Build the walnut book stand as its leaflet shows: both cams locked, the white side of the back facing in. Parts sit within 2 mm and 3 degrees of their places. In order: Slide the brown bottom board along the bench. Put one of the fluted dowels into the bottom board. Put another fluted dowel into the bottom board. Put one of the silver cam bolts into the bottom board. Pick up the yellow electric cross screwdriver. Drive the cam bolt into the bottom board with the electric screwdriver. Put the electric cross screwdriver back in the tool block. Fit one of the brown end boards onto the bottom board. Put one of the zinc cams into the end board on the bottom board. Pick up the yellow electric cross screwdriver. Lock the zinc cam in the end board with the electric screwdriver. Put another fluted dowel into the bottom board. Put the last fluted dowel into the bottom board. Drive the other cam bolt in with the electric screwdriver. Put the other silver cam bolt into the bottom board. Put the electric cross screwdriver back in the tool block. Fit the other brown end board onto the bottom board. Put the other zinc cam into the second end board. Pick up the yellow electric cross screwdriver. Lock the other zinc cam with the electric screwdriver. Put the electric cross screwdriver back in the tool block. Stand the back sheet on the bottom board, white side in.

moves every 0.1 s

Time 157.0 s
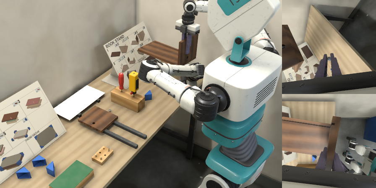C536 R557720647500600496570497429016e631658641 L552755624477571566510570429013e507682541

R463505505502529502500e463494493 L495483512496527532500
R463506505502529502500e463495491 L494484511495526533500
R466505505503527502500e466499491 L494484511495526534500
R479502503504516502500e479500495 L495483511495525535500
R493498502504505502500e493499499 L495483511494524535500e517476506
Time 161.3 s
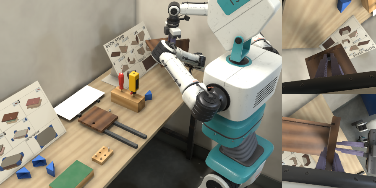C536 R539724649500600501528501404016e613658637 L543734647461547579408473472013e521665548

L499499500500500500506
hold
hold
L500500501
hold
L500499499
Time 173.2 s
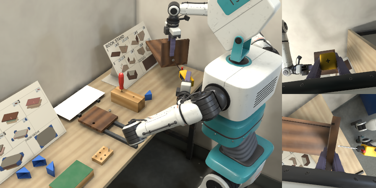C536 R539724649500600500528500404016e613658637 L560732607521499598500600501042e492725489

L498498504
L495497508500500500500
L494496510500501500500
L495497509500501500500
L497497505
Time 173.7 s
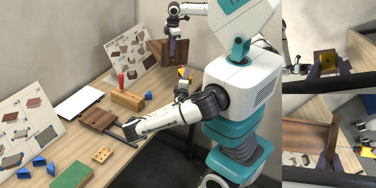C536 R539724649500600500528500404016e613658637 L558731611522500597500600500042e491724491

hold
hold
hold
L500500501
L499500503
L499500504
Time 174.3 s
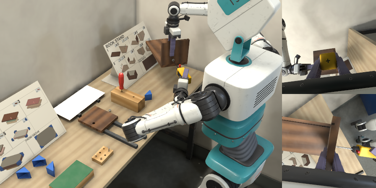C536 R539724649500600500528500404016e613658637 L557731612522500597500600500042e491723492

L499499504
L500499504
L499499504
L499499504
L499499504
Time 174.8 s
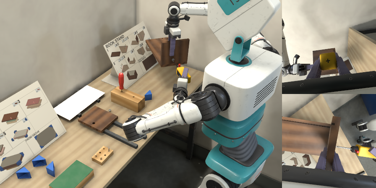C536 R539724650499600502528502404016e613658637 L557732614522500597500600500042e491724493

L499499505
L498498506
L498498506
L498498507
L498499508
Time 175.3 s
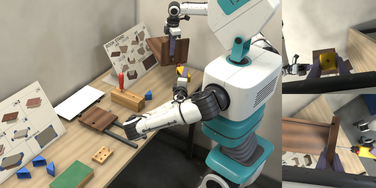C536 R539724651499600504528504404016e614657637 L557732615522500598500600500042e492724494

L498498508
L498498509
L498498509
L497499510
L497499510
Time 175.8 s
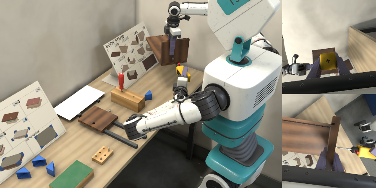C536 R539724652499600506528506404016e614657637 L557732617521499598500600501042e492724495

L498498511
L498498511
hold
L498499510499502500500
hold
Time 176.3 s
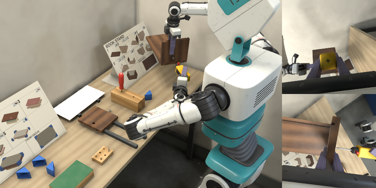C536 R539724653499600507527507404016e614657637 L556731618520499598500600501041e493725496

hold
hold
hold
hold
hold
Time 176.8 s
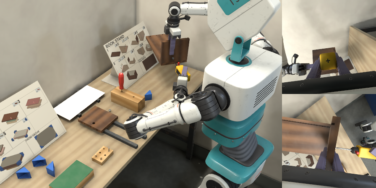C536 R539724653499600507527507404016e614657637 L556731618520499598500600501042e493724496

hold
hold
L498500504
L499500499
L500499496
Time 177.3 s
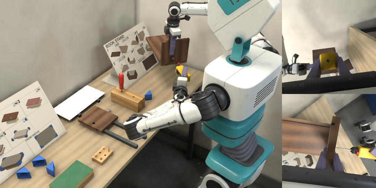C536 R539724652499600505528505404016e614657637 L556732616521499598500600501042e492724495

L501499495
L502499494
L503500491e496495496
L504500487e496496493
L505499484
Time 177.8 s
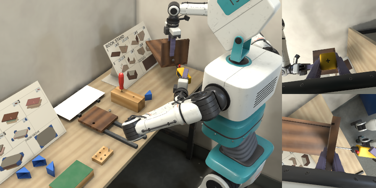C536 R539724649500600500528500404016e613658636 L557732611522500598500600500042e491723492

L505498483
L505498484
L503499490
hold
hold
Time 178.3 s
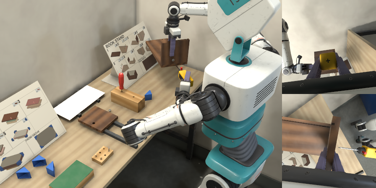C536 R539724649500600500528500404016e613658636 L559732605522500598500600499042e491724487

hold
L500499505
L499499511
L498498513500501500500
L498498512
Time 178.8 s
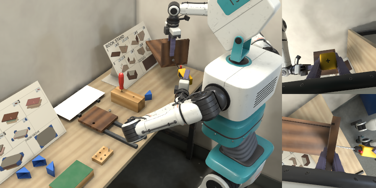C536 R539724649500600500528500404016e613658636 L558731610523501597500600499042e491723490

L499499507
L500499501
hold
hold
L500499501
L499499502501501501500
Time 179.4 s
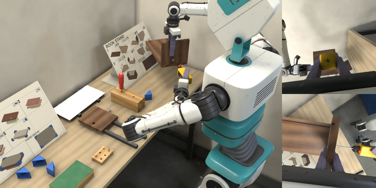C536 R539724649500600500528500404016e613658636 L558732612523501597501600499042e491723492

L499499503
L499499503
L500499503
L500499502
L500499503
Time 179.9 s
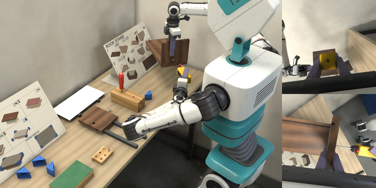C536 R539724649500600500528500404016e613658637 L558732613524500597500600500042e491723493

L500498504
L499498504
L499498504
L499499505
L499499506
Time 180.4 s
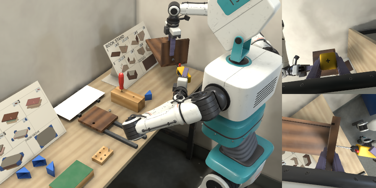C536 R539724650499600502528502404016e614658636 L557732615524500597500600500042e491723494

L499498506
L499498507
L499498507
L498499507
L498499508
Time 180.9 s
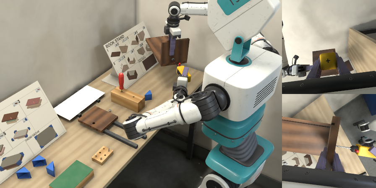C536 R539724651499600504528504404016e614657637 L557732616523500597500600500042e492724495

L498499509
L498499509
L498499509
L498499510
L498499511
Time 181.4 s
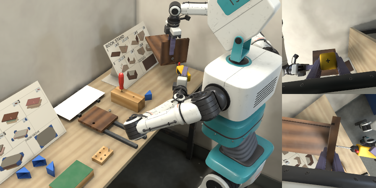C536 R539724652497600506528506404016e615657637 L557732618523499597501600501042e492725496

hold
hold
hold
hold
hold
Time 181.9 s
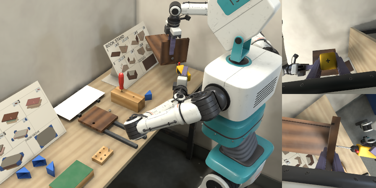C536 R539723653497600506528507404016e615657637 L557731618522499597502600501042e493725496

hold
hold
hold
hold
L498499504
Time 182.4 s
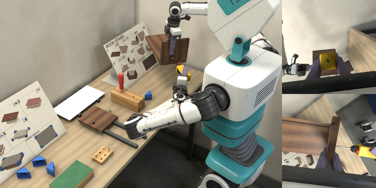C536 R539723653497600506528507404016e615657637 L557731618522499597502600501042e493725496

L499499499
L499499496
L500499495e496493498
L501499493e497495497
L501499491e498498495
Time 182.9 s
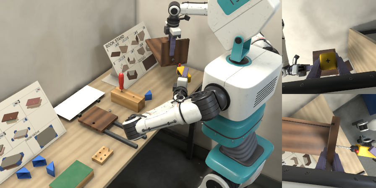C536 R539724650499600501528501404016e614657637 L557732614523500597500600500042e491723493

L503499488e498499492
L504499484e499501490
L505499482
L505499484
L504499490
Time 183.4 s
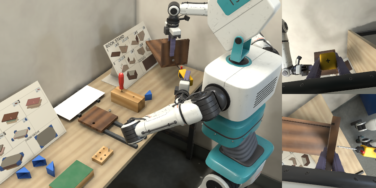C536 R539724649500600500528500404016e613658636 L559732607524500597500600500042e490723488

hold
hold
hold
R519498500503487500500 L495498490
R539500500503474500500 L487498483
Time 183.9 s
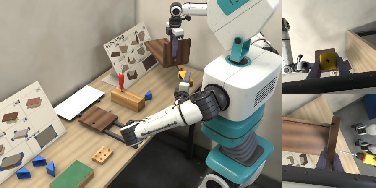C536 R544724649499600501542501409016e617658638 L558732603524500597500600500042e490723486

R547500500502469500500 L477498487500500499500
R546500500502470498500 L467499495
R544502501502469498500e541505505 L461500499e496489475
R542502502502469499500e541506503 L463499499
R539504506502468500500e537509502 L478498499501499501500
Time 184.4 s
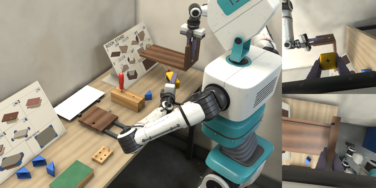C536 R569727650501600500587500450016e641661643 L540731601524500597501600499042e488718471

R535506512502468500500e533509500
R528510519502468500500e525511500
R520513525502468501500e518511500
R512515531502468501500e509511501 L500499500
R506517536502469502500e502510502
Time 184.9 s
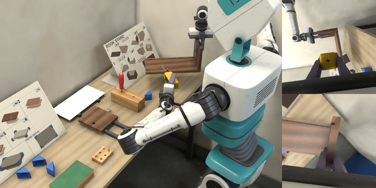C536 R581735663502600500599498512016e652668644 L540731601523500597500600500042e488718470

R502518538502470502500e494511504
R498519539502472502500e489509504
R495518539501473502500e483508504
R495518539501474503500e482511504
R495520538501474503500e480513504
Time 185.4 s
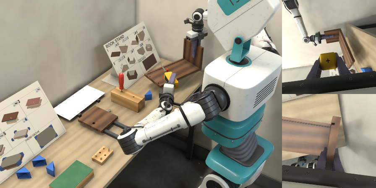C536 R580747685503600501579497561016e643673645 L540732601523500597500600500042e488718470

R496522534501477503500e477514502 L501499499500500500500
R497522521501485503500e483513501 Le500499500
R498522509501494503500e492513501 L500499499
R498522501500498503500e495511501 Le502499500
R500523499e496513501 Le503500499
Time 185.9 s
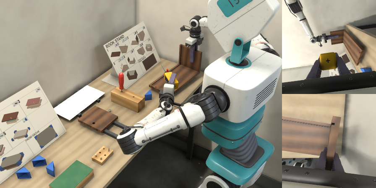C536 R579761694503600504565495576016e636680646 L540731601523500597500600500042e488719470

R499515498e497508501 Le503499499
R500510497e498507500
R499504498e498505500 Le500500501
R500504499498500503500e498505500
R500505499e497503500 Le502499500
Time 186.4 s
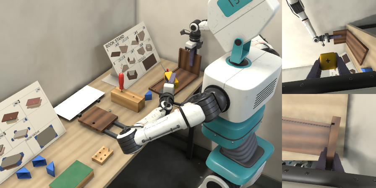C536 R579768693501600501565499576016e635683646 L540732601523501597500600499042e488718470

R501505499e498505500
R500501499e497501500 Le502500499
R501500499e498502500 Le503501498
Re497499500
hold
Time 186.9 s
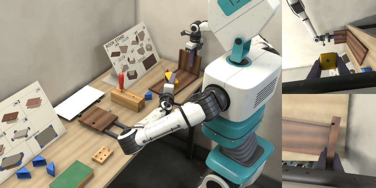C536 R579769693500600500565500576016e635684646 L540731601523500597500600500042e488719470

hold
R500499500
R500501500499500499529
hold
R500502500500500500500
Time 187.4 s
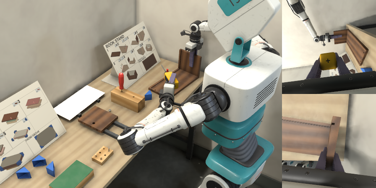C536 R579768693500600500566500576016e634684646 L540731600523500597500600500042e488719470

hold
hold
hold
hold
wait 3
R500500499
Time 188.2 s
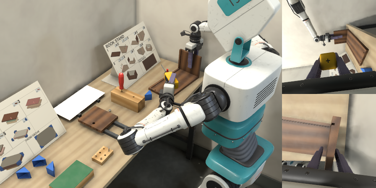C536 R579769693500600500566500575045e634685646 L540731601523500597500600500042e488719470

hold
R501500500
hold
R500500500
R500497500
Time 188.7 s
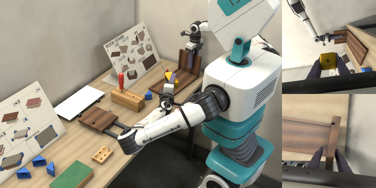C536 R579769693500600500566500576045e635685646 L540731601523500597500600500042e488719470

R500480500
R500461500
R500453500e504477499
R500453500
R499453501
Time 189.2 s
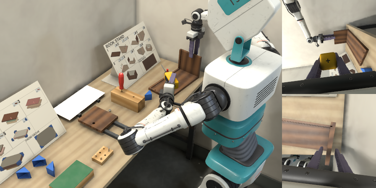C536 R579747693500600500566500575045e637676646 L540731600523500597500600500042e489718470

R499453500
R500451500
R500453500
R500471500
R500490500
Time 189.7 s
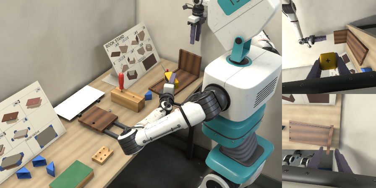C536 R578726693500600500566500576045e635668644 L540731600523500597500600500042e489719470

hold
hold
B500500501
B501500506
B502500517
B504500530
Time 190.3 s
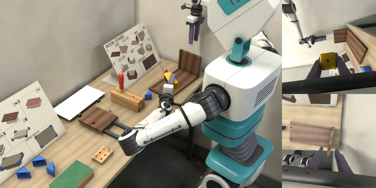C536 R574727693500600500564500577045e631668645 L538731599521500598500600500042e489718467

R498500499 B505500541
L499499499 B506500551
R499500500500499500500 B507501560
R499500500 B508501567
L499500500 B509501572
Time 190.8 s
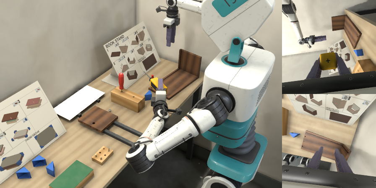C536 R536727684500600500546500589045e601668649 L519731585501500600500600500042e499718446

R499500499 B509500575
L500499500 B509500575
B509500574
B509501572
B509501567
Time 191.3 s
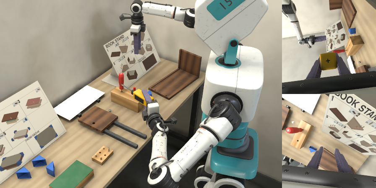C536 R487727660501600500519500598045e560668645 L499731560473500596501600500042e519718421

B508501559
R501499501 B506500550
L501499501 B504500540
B503500530
R501500501 B502500518
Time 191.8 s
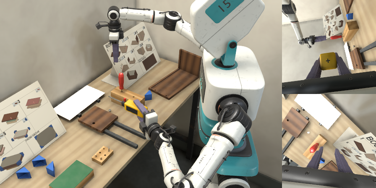C536 R461727638501600500501500600045e535668636 L491731542456500590501600500042e535719409

R501500501500501500500 L500499501
L501499502
R501500501
hold
hold
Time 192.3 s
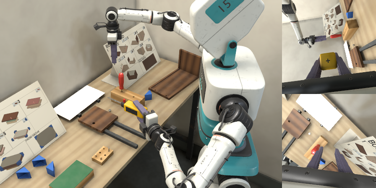C536 R460727637501600500501500600045e534668636 L491731542455500589501600500042e536719409

L507491517
L514484534
L518483542
R500501497500497500474 L518485541e469498540
R499507479499482502500 L519491540e474502543
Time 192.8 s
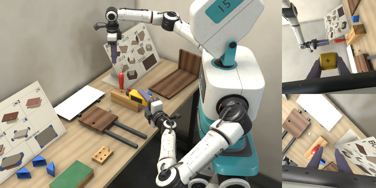C536 R460727637501600500499500600045e534668636 L497725558455500589501600500042e522717423

R497514460497466504500 L518498541e481509545
R497517451497459505500 L517506540e489515545
R496516449498458506500 L517512539e496518543
R496516450498458507500 L517515538e501520542
R497516450498458507500 L516515535e503518538
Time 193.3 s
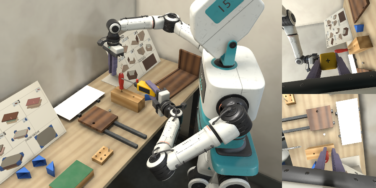C536 R458735612493600494432499574019e535671638 L506729580455500589500600500042e517725448

R497517450499458507500 L510509521
R497517450500458508500 L503502506
R496516449501458509500e492508493 L500500499
R496516450502459510500e491505491
R497516450502459510500
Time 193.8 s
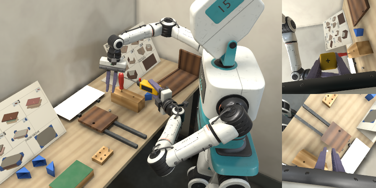C536 R457745584485598487401485503019e530676634 L508732586455500589501600500042e517728453

R497516451503459511500
R496516450504459512500
R497516450505459512500
R497516450505460512500e486508481
R497516450505460513500e485506478
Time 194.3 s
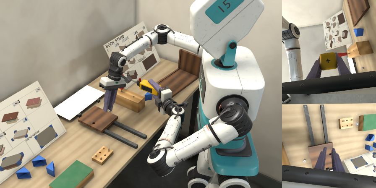C536 R456754557477595480433470432019e523681624 L508731586455500589501600500042e517728453

R497516451506460514500
R497516451507460515500
R496516451508461515500
R496516451509462516500e487509470
R496516451509462517500e488506468
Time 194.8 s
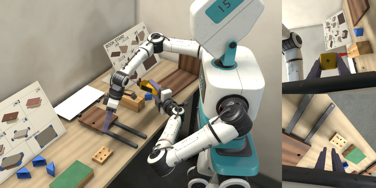C536 R454763529469591473507474404019e515687609 L508732586455500589501600500042e517728453

R497516450510462517500
R497516450510462517500
R497515454510465516500
R498508472506479511500
R499502491502493504500
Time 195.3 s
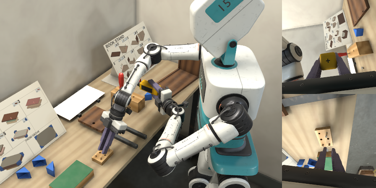C536 R453770505463587467567500426019e511691592 L508732585455500589501600500042e518728453

hold
hold
hold
hold
R496510497
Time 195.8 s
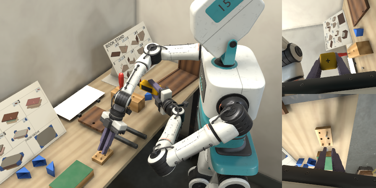C536 R453771505463587466567500426019e511691592 L508731586455500589501600500042e518728453

R492519495499499500500
R494522496 L500499500
R497517498
R500510499
hold
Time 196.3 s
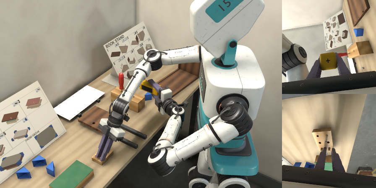C536 R451780504464587465568499427019e512697588 L508731586455500589501600500042e518728453

hold
R500499500500500501481
hold
hold
hold
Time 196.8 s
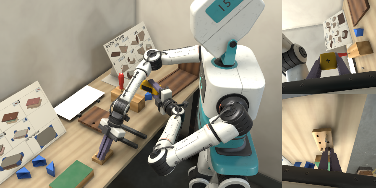C536 R451779504463586465568500427006e512697588 L508731586455500589501600500042e518728453

hold
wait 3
R500491500
R500480500
R500466501500503498500e497478504
R501456503501508495500e497472501
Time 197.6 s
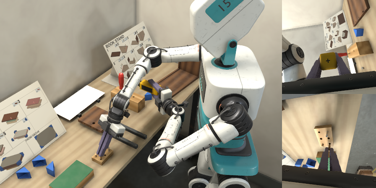C536 R450771504463586466567499425006e511692590 L508732586455500589501600500042e517728453

R505453511501516491500e498469502
R509456521501524489500e501468506
R513465534501525489500e503472515
R516472543501524490500
R518476547501523491500
